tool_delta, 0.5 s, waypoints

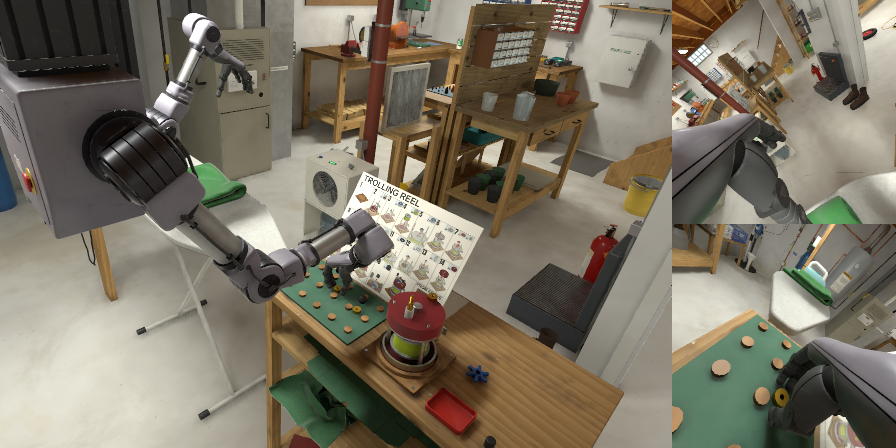R 60 789 984, 0 100 0, -69 0 73, 30, tips 15 24 124, 22 69 125, 5 69 125, -11 40 66, -27 38 59. L -309 390 1479, 0 100 0, -73 0 -68, 96, tips 15 12 123, 26 -105 124, 5 -106 125, -16 -106 122, -40 -102 103. Base. Camera 805, 4 51 86, 100 -7 0

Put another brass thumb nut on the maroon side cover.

R500500500501500502489t500507500i500495500m500495500r500500500l500500500 L500500499t500500500 B500500500
